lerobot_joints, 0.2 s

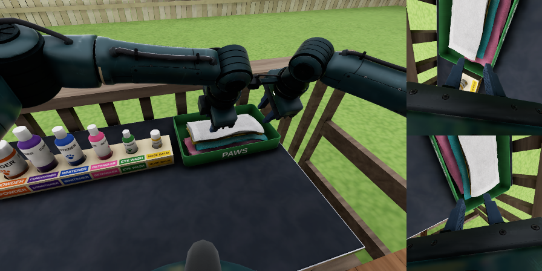R joints 84 44 -78 99 68 -77 -49, 569 -175 163, 46 11 -88, 85 22 47, 35. L joints 102 5 -101 85 74 -84 6, 531 -24 162, 46 12 -88, -85 -22 -47, 35. Torso joints 351. Base. Head 0 42. Camera 113 0 485, 74 0 -67, 0 -100 0
{"right_j1.pos": 84.1, "right_j2.pos": 43.9, "right_j3.pos": -78.4, "right_j4.pos": 99.5, "right_j5.pos": 68.4, "right_j6.pos": -76.8, "right_j7.pos": -48.5, "right_grip.pos": 32, "left_j1.pos": 101.8, "left_j2.pos": 5.1, "left_j3.pos": -100.9, "left_j4.pos": 85.1, "left_j5.pos": 74.4, "left_j6.pos": -83.8, "left_j7.pos": 5.8, "left_grip.pos": 32, "t1.pos": 350.6, "forward.pos": 0.0, "left.pos": 0.0, "turn_left.pos": 0.0, "pan.pos": -0.1, "tilt.pos": 41.9}

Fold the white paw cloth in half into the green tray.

{"right_j1.pos": 84.5, "right_j2.pos": 44.4, "right_j3.pos": -78.1, "right_j4.pos": 100.0, "right_j5.pos": 69.5, "right_j6.pos": -78.1, "right_j7.pos": -48.2, "right_grip.pos": 41, "left_j1.pos": 102.2, "left_j2.pos": 6.3, "left_j3.pos": -100.2, "left_j4.pos": 87.0, "left_j5.pos": 75.4, "left_j6.pos": -84.7, "left_j7.pos": 6.1, "left_grip.pos": 40, "t1.pos": 350.6, "forward.pos": 0.0, "left.pos": 0.1, "turn_left.pos": 0.0, "pan.pos": -0.2, "tilt.pos": 42.0}
